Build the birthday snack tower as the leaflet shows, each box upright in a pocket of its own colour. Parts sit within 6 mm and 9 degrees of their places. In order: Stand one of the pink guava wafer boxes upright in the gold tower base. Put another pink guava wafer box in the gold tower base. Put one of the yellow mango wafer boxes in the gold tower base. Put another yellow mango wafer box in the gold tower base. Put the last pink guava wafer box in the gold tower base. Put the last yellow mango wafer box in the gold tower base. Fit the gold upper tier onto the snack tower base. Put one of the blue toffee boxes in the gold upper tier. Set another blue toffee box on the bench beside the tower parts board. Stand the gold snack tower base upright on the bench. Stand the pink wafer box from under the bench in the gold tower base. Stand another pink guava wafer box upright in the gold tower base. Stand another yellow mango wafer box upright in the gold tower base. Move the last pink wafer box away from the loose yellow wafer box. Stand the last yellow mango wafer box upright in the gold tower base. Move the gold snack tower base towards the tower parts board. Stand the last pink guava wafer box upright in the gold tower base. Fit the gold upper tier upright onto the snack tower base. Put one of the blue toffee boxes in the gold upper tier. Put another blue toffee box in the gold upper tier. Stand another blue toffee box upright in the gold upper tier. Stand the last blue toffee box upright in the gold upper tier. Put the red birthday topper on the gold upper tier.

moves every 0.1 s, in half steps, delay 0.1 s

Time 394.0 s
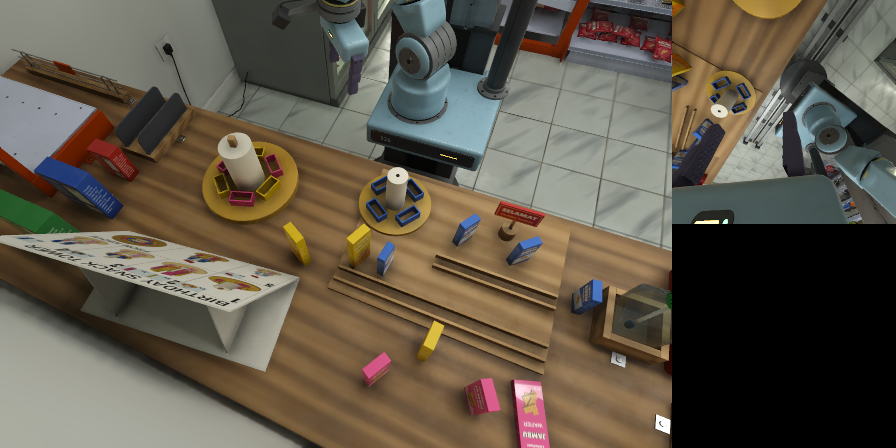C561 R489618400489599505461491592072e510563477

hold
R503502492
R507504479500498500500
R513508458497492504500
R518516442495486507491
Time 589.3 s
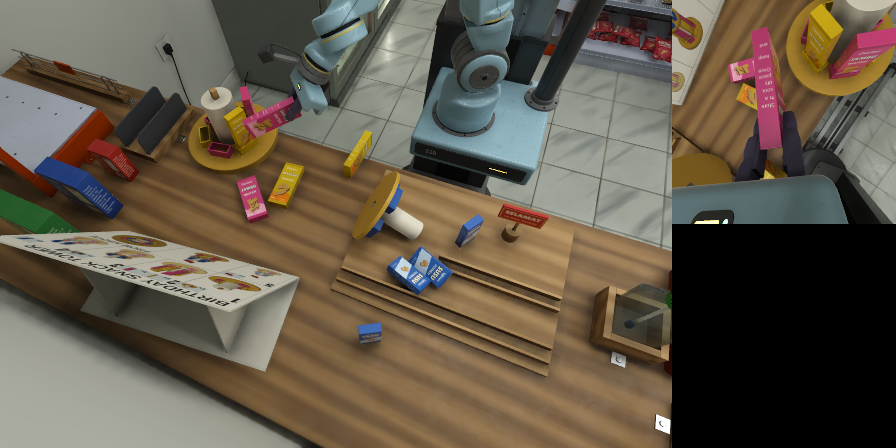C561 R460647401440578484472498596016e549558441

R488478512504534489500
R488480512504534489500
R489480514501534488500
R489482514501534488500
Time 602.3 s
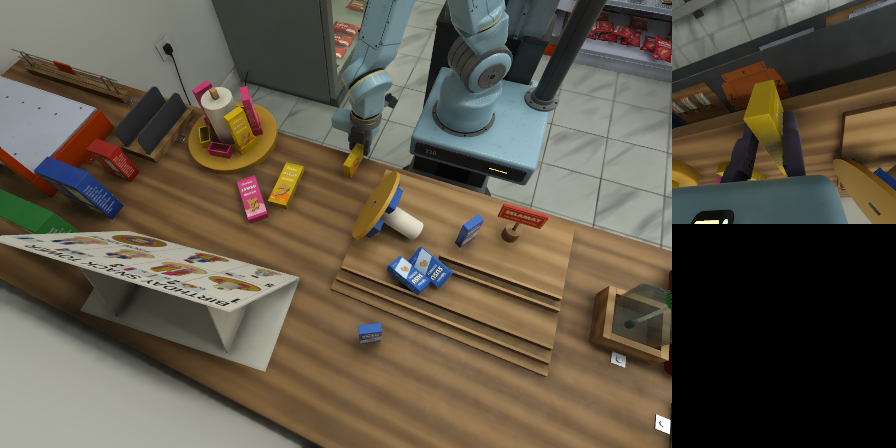C561 R502685402497600493588499453020e535563431

hold
hold
hold
hold
R500486500
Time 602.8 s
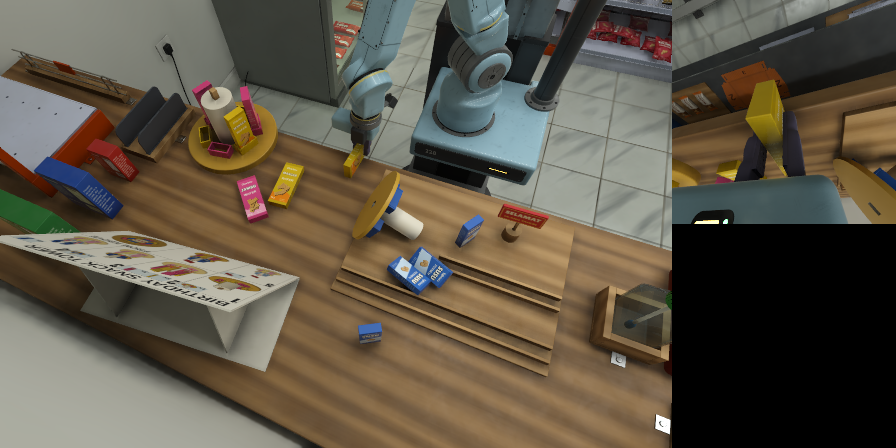C561 R502685402497600493588499453016e535563431

R500470500
R503452501
R498440501
R486438503504496498500
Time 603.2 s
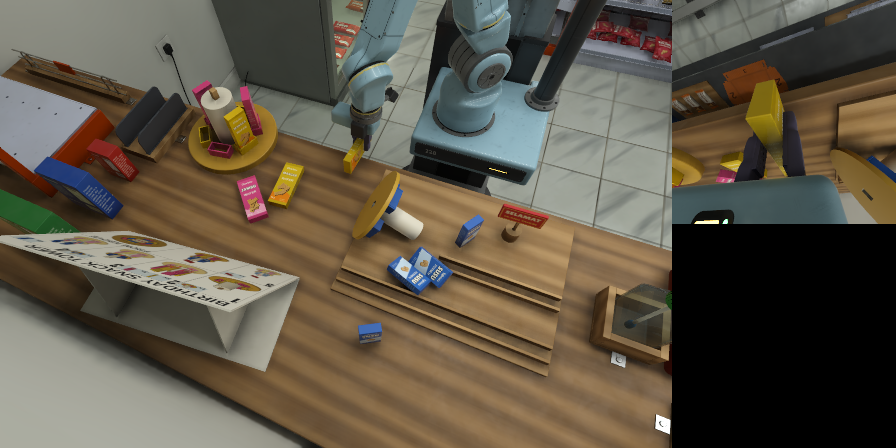C561 R502679402497600493588499453016e541561433

R472442503507492496500
R456446506514486493500
R446448509520480490500
R444456508524476490500
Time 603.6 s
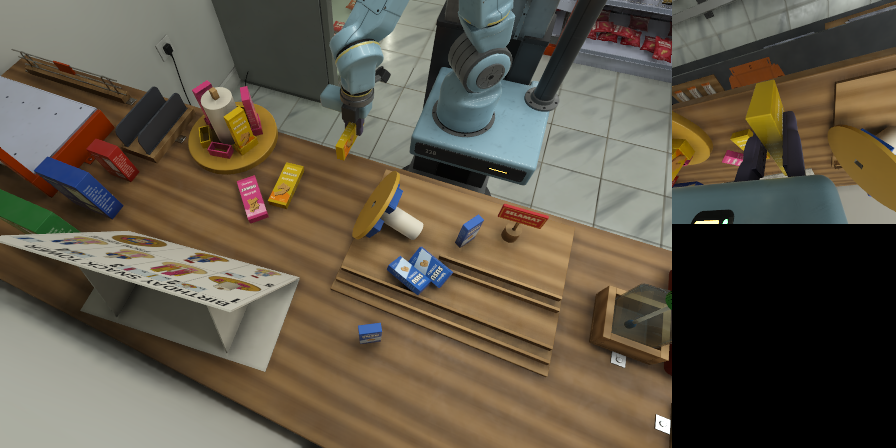C561 R497666402500600498591499458016e547559436

R448462508524476490500
R451466509525476492500e458514492
R451468509523474493500
R448468508524474495500
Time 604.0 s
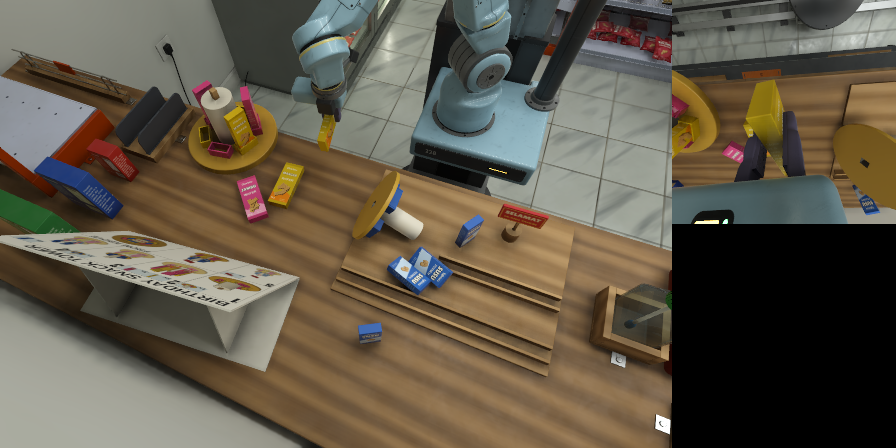C561 R485657404506598516597498475016e539562434

R448468508524474495500
R446470509525474496500
R446472509525476496500
R445470507526474498500
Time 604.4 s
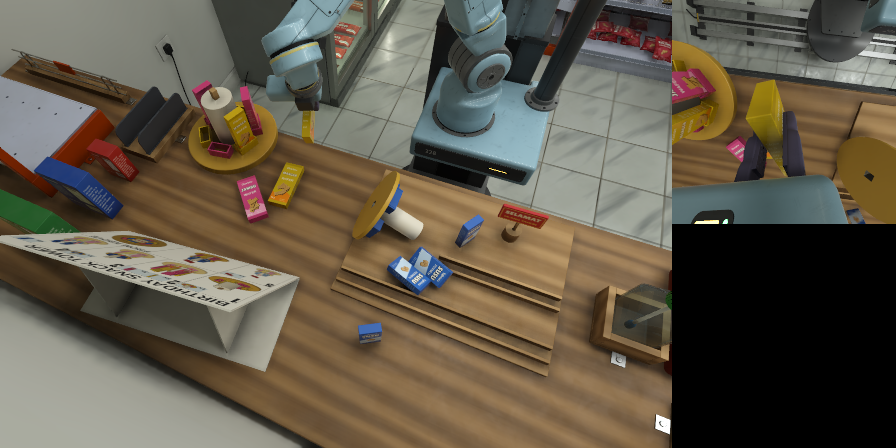C561 R474650406505594535600497494016e531565430

R442470509526474498500
R442470509527476500500
R436470507528476502500
R435470508528478502500
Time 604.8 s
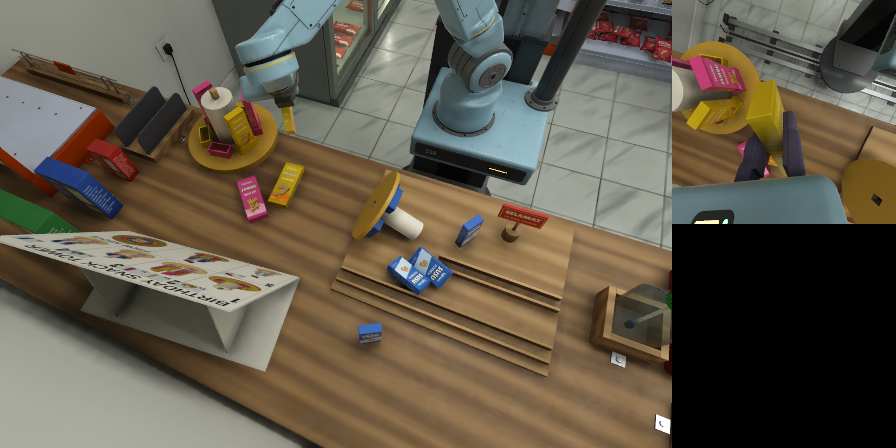C561 R461643408498585553599495512016e524569425

R433470509529480504500
R432470507529482504500
R428470507531482505500
R424470509532484506500
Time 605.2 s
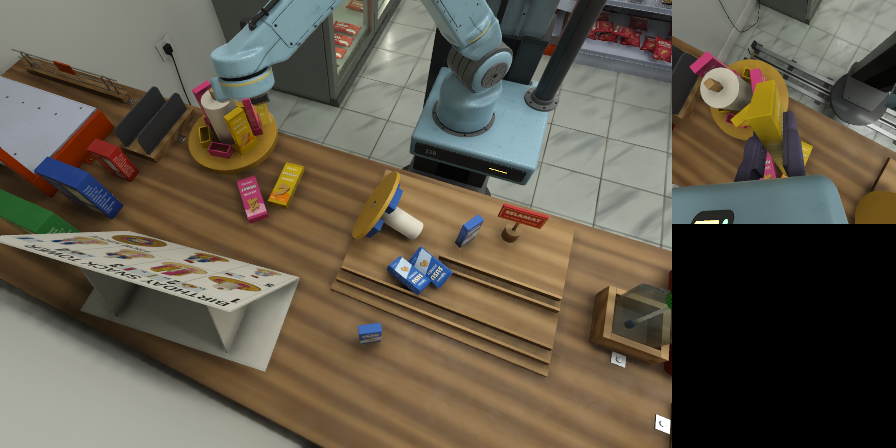C561 R447637410488572568596493526016e518575418

R424472509532486506500
R420472511532490506500
R419476509532492506500
R417480512535494507500e450562467
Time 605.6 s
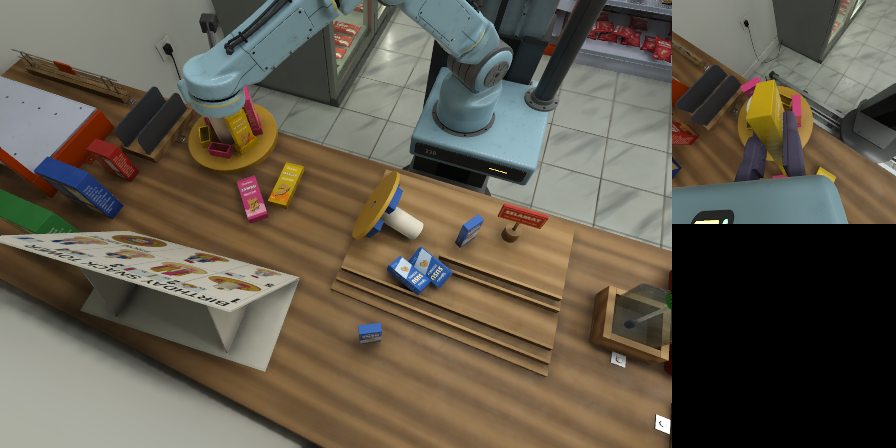C561 R430630411478554581594489533016e510584410

R415486513535494507500
R419496516533496508500
R425506515530498507500
R439530517523500506500
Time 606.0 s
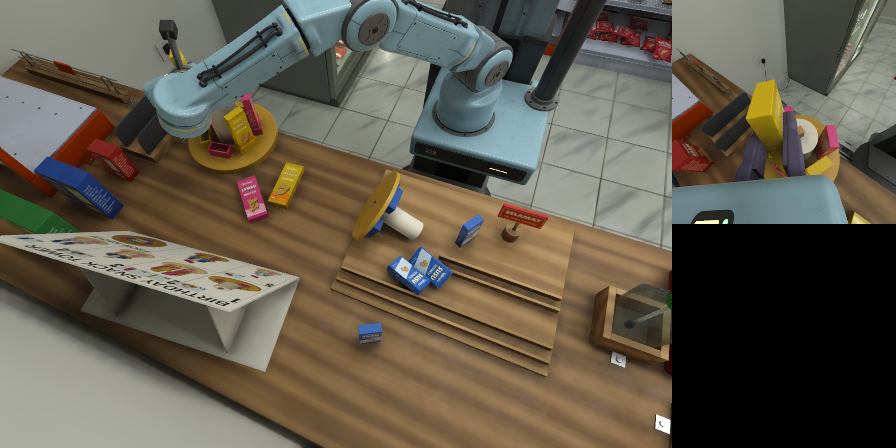C561 R412627414472530591593486533016e499599402

R454552520518502505500
R473574518513506503500
R486590512505508502500
R496590509503508501500
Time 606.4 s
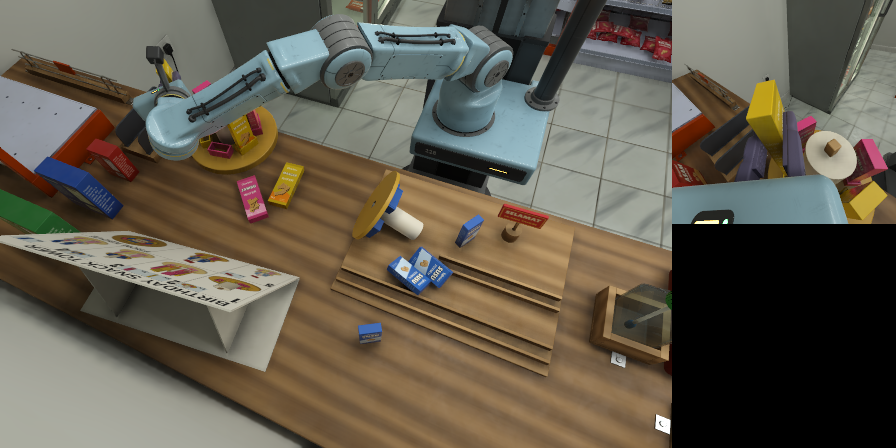C561 R402637418474516595594484529016e490615399

R500574504e483538502
R503556501
R501540502497502499500
R500522500
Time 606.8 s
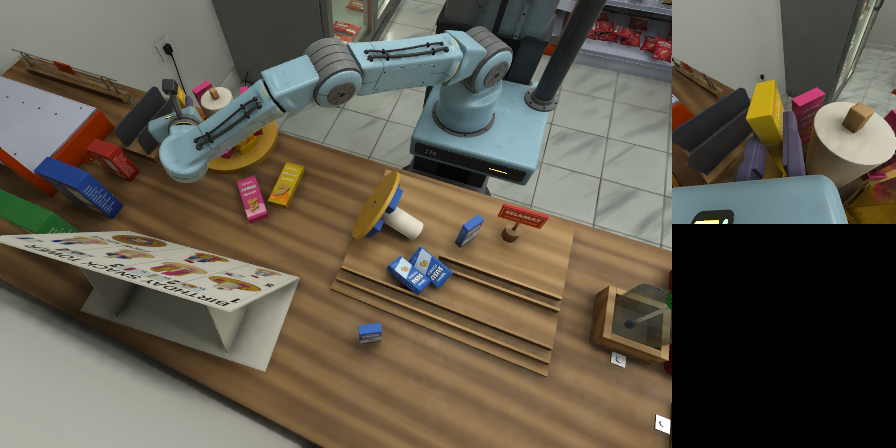C561 R401654419477515596595484525016e486624399

R500512500500500500500
R500506500
R500502500
hold
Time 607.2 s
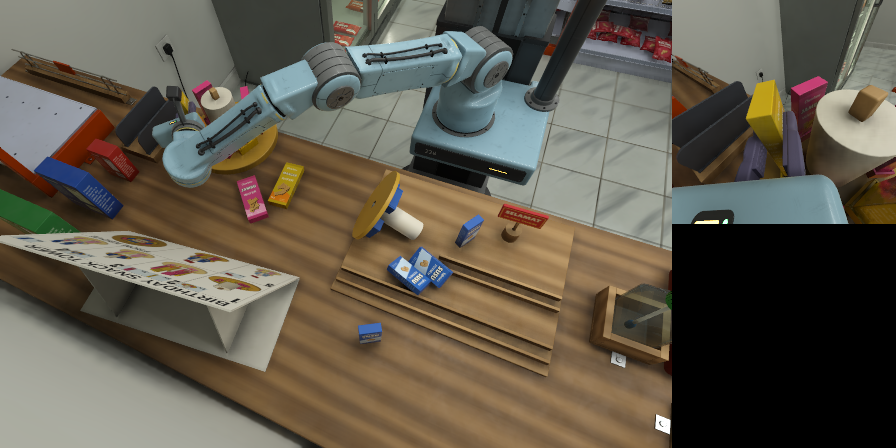C561 R401657419477515596596484525016e486626399

hold
hold
R500504500
R501506502
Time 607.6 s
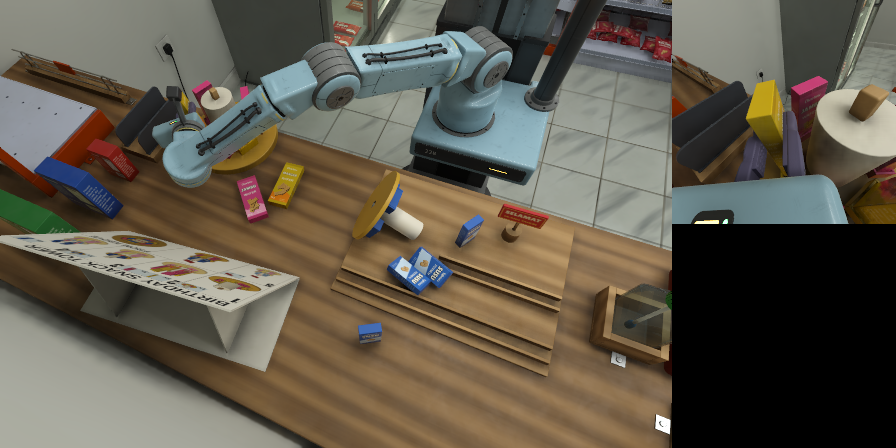C561 R401657419477515596596484525016e486626399

R499506503497500499500
R496504502
R496504502
R496504502501500502500
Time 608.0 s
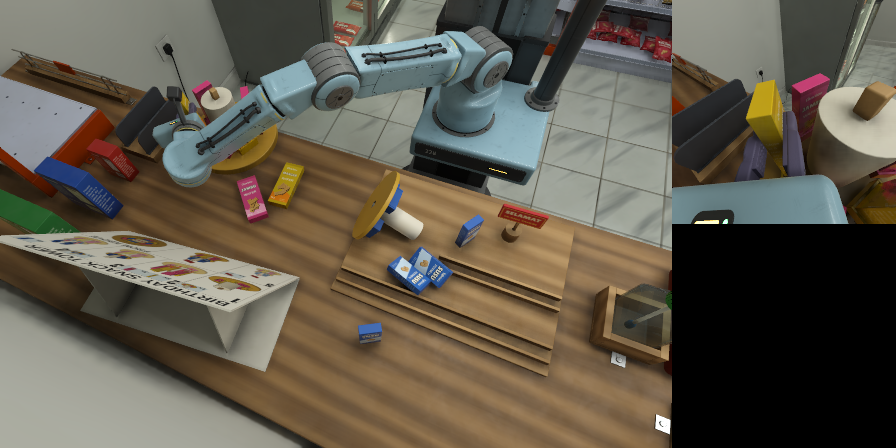C561 R401658419477516596596485525016e485626399

R503506501502500508500
R510510497503500514500
R513514496504500518500
R514518497505500520500
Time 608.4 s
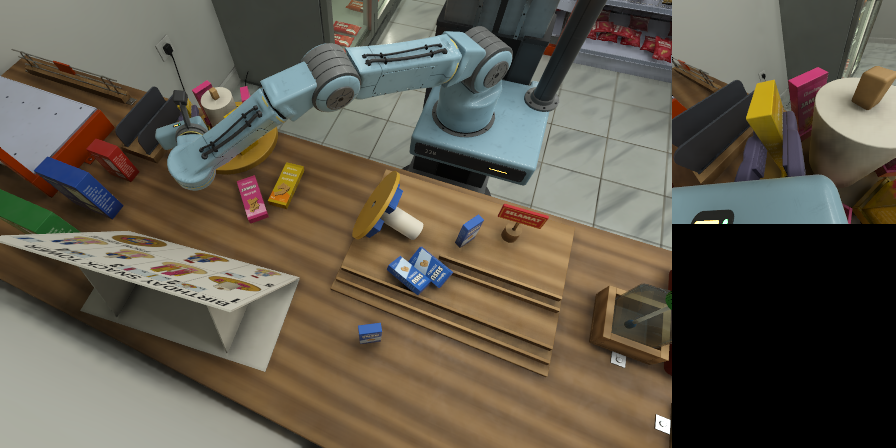C561 R402660419476513596596491525016e486626399

R510520497504500513500
R507514496502500508500
R504508498
R502504499
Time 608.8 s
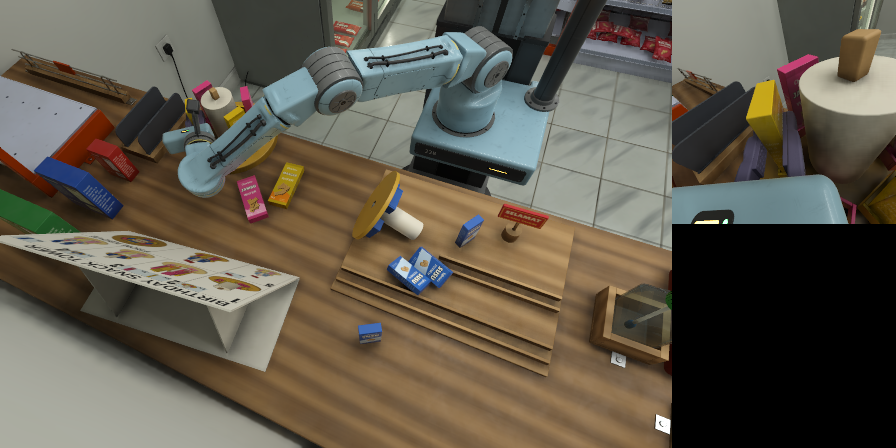C561 R404664419475509596597500525016e486626397

R500502500
R500502500
hold
hold
R500500500500500500510
